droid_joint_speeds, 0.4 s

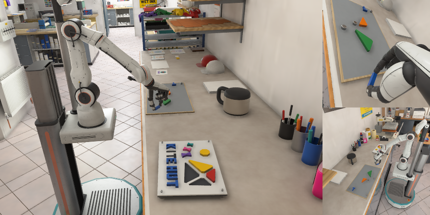R joints 7 -9 140 45 44 -107, 456 79 77, 2 3 -100, 69 72 3, 24, tips 22 35 177, 21 97 178, 10 64 89, -15 61 79, -31 59 72. Torso joints 530. Base. Camera 378 -1397 764, 6 90 -43, 100 -9 -4

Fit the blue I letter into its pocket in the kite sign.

[0.69, 0.06, -0.07, -0.05, 0.06, -0.08, 0.94, 0.000, 0.000, 0.000, 0.000, 0.000, 0.000, 0.000, 0.000, 0.000, 0.000, 0.000, 0.000, 0.000, 0.000, 0.000, 0.000, 0.000, 0.000, 0.000]
